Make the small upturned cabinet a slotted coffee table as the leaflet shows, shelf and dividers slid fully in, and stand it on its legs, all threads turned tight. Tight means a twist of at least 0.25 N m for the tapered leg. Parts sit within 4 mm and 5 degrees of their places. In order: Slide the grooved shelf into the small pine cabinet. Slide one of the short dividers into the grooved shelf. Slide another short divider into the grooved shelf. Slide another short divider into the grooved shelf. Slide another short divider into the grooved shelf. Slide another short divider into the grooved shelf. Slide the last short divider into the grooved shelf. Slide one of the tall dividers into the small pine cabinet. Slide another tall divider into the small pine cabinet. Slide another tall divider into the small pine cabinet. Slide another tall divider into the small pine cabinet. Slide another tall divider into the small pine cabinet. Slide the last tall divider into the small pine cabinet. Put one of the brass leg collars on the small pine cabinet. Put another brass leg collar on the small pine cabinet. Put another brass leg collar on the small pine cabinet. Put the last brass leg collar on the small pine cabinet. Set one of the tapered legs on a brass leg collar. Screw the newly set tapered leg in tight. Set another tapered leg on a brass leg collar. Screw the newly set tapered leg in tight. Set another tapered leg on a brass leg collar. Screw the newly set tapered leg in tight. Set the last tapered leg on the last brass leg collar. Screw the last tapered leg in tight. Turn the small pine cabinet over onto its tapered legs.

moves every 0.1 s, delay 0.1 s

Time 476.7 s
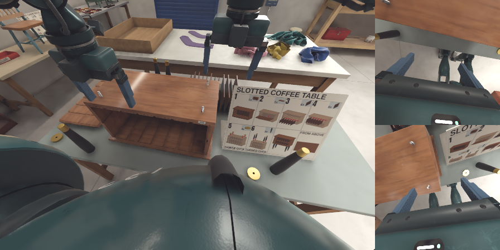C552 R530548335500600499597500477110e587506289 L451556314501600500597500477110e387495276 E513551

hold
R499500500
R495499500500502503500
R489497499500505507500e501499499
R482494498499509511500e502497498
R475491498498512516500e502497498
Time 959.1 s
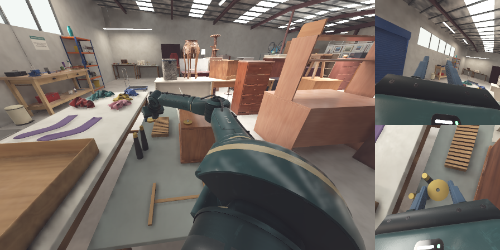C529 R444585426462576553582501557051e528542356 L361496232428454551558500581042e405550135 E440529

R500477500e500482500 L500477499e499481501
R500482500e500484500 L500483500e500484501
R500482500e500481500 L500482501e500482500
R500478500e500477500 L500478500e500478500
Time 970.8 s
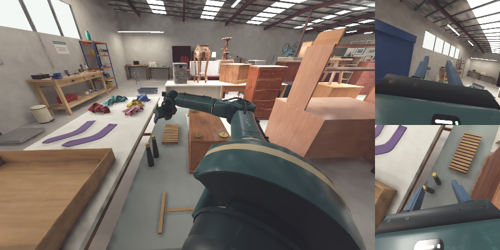C529 R462584420459575552579501561068e548544353 L361497232428454551558500581042e405550135 E440529

B504497510
B505497511
B505497512
B505496514
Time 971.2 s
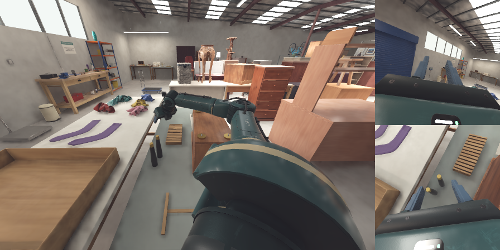C529 R462584419459575552579501561068e548544353 L361497232428454551558500581042e405550134 E440529

R500500500 B505496515
B505496515
B506496516
B506496517
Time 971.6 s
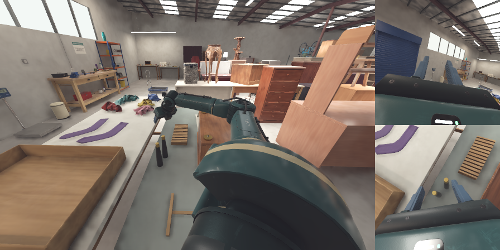C529 R462584420459575552579501561068e548544353 L361497232428454551558500581042e405550134 E440529

B506496517
B506495517
B506495518
B507495518
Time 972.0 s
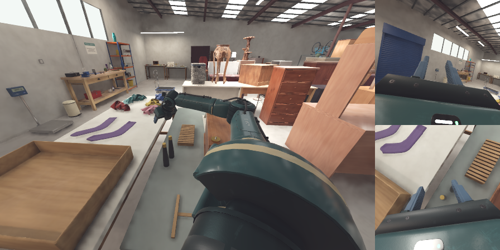C529 R462584420459575552579501561068e548544353 L361497232428454551558500581042e405550134 E440529

B507496517
B506496517
B506496517
B506495517
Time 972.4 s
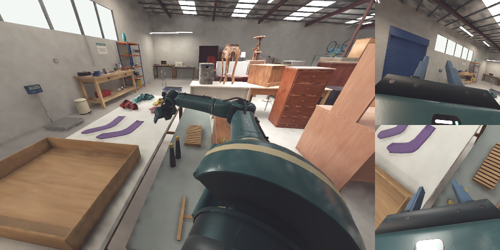C529 R462584420459575552579501561068e548544353 L361497232428454551558500581042e405550134 E440529

B506495516
B505496515
B505497514
B505497513
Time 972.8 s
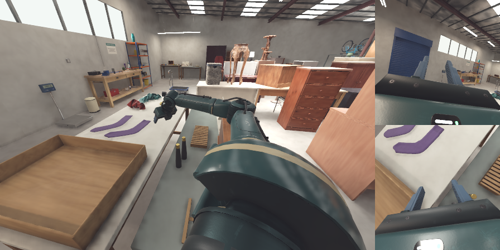C529 R462584420459575552579501561068e548544353 L361497232428454551558500581042e405550134 E440529

B505497512
B504497511
B503497510
B503498509
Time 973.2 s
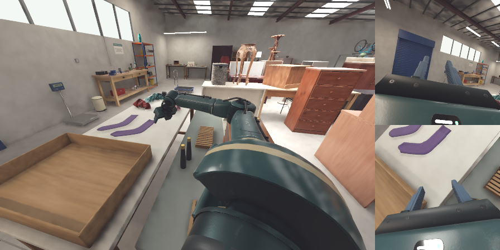C529 R462584420459575552579501561068e548544353 L361497232428454551558500581042e405550134 E440529

B503498507
B502498505
B501499504
B501500503
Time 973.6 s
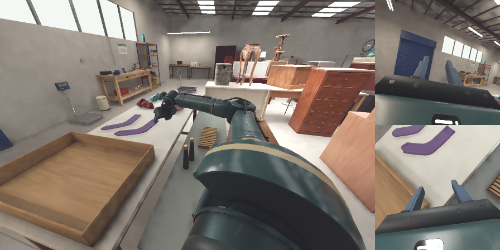C529 R462584420459575552579501561068e548544352 L361497232428454551558500581042e405550134 E440529

hold
hold
hold
hold
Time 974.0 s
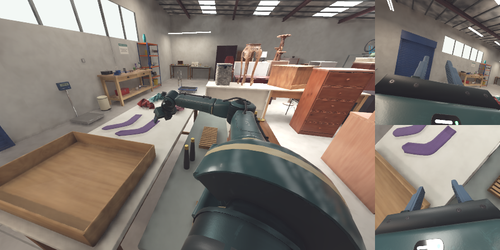C529 R462584420459575552579501561068e548544353 L361497232428454551558500581042e405550134 E440529

hold
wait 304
R508504498497501498484
R517510497494501496500
R526515496491502494500
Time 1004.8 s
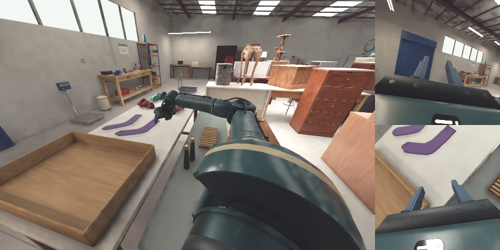C529 R464585419461577550580501560063e549544352 L361497232428454551558500581042e405550134 E440529

R532518494488503492500
R536519493486503491500
R537519493486503490500
R536521493486503490500
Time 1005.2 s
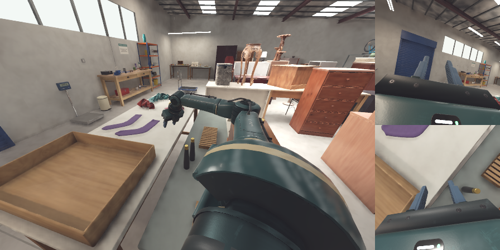C529 R478593417473589536583502556052e553545351 L361497232428454551558500581042e405550134 E440529

R534523493486503490500
R531527493486503490500
R527529493486503491500
R523530494487503491500
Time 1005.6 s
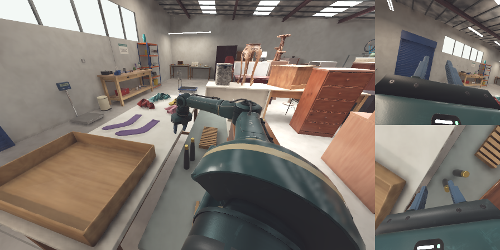C529 R492604414488598517585502552052e552546352 L361497232428454551558500581042e405550134 E440529

R519528495488503492500
R513522496491502494500
R509515498494501496500
R505508499497501497500
